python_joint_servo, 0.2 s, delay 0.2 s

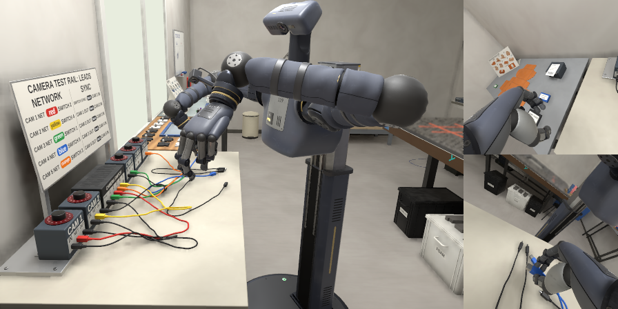R joints 96 79 -114 116 -64 91 66, 293 -351 94, -3 -6 -100, -85 52 -1, 9, tips 15 36 124, 24 60 125, 6 60 125, -9 40 59, -21 39 54. L joints 130 72 -114 120 -109 87 -98, 494 361 301, 5 -6 -100, -82 -58 -1, 33, tips 15 -22 124, 23 -71 125, 6 -71 125, -10 -40 66, -22 -39 59. Torso joints 679. Base. Camera 661 995 544, -34 -89 -31, -93 35 1
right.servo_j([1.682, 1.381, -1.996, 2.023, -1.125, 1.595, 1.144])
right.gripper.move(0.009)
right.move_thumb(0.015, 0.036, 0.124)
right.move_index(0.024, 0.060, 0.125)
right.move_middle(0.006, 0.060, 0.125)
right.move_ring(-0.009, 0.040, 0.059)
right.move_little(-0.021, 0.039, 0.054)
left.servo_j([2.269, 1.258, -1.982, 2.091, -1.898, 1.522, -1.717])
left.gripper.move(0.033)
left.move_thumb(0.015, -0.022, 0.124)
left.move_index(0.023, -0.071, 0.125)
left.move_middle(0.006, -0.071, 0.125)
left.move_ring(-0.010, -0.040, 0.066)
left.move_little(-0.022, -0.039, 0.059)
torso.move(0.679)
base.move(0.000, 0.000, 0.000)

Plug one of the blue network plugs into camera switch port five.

right.servo_j([1.756, 1.106, -1.959, 1.951, -1.103, 1.777, 0.940])
right.gripper.move(0.000)
right.move_thumb(0.016, 0.049, 0.119)
right.move_index(0.023, 0.053, 0.123)
right.move_middle(0.006, 0.054, 0.122)
right.move_ring(-0.010, 0.040, 0.057)
right.move_little(-0.021, 0.040, 0.052)
left.servo_j([2.268, 1.259, -1.982, 2.092, -1.899, 1.520, -1.716])
left.move_thumb(0.015, -0.022, 0.125)
left.move_index(0.024, -0.070, 0.125)
left.move_little(-0.021, -0.040, 0.058)
